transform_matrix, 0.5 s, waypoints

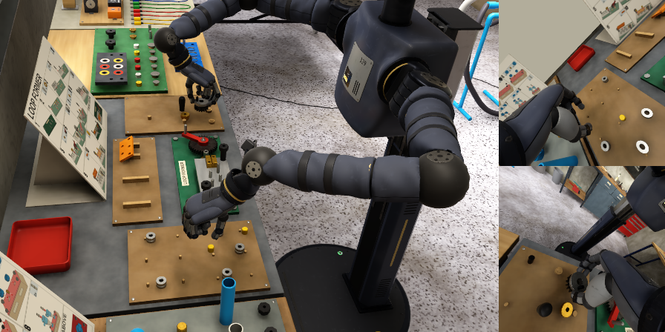R 470 -292 64, 0 0 -100, -97 25 0, 37, tips 15 20 124, 24 71 125, 7 72 125, -10 40 60, -21 40 55. L 555 333 111, -1 0 -100, -98 19 1, 19, tips 15 -23 124, 15 -71 126, 6 -44 74, -10 -41 66, -22 -39 60. Base. Camera 685 1109 890, -21 -77 -60, -97 21 8
right matrix: -0.248 -0.969 0.005 0.470 -0.969 0.248 -0.001 -0.292 0.000 -0.005 -1.000 0.064; gripper: 0.037; thumb: 0.015 0.020 0.124; index: 0.024 0.071 0.125; middle: 0.007 0.072 0.125; ring: -0.010 0.040 0.060; little: -0.021 0.040 0.055
left matrix: -0.188 -0.982 -0.005 0.555 -0.982 0.188 0.003 0.333 -0.002 0.006 -1.000 0.111; gripper: 0.019; thumb: 0.015 -0.023 0.124; index: 0.015 -0.071 0.126; middle: 0.006 -0.044 0.074; ring: -0.010 -0.041 0.066; little: -0.022 -0.039 0.060
base: 0.000 0.000 0.000

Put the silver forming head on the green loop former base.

right matrix: -0.899 -0.439 0.001 0.475 -0.439 0.899 0.002 -0.230 -0.002 0.001 -1.000 0.086; gripper: 0.023; thumb: 0.016 0.037 0.121; index: 0.023 0.063 0.123; middle: 0.006 0.064 0.122; ring: -0.010 0.042 0.057; little: -0.021 0.041 0.051
left matrix: -0.191 -0.982 -0.005 0.555 -0.982 0.191 0.002 0.334 -0.001 0.005 -1.000 0.111; index: 0.015 -0.071 0.125; ring: -0.010 -0.040 0.066; little: -0.021 -0.039 0.060
base: 0.000 0.000 0.001
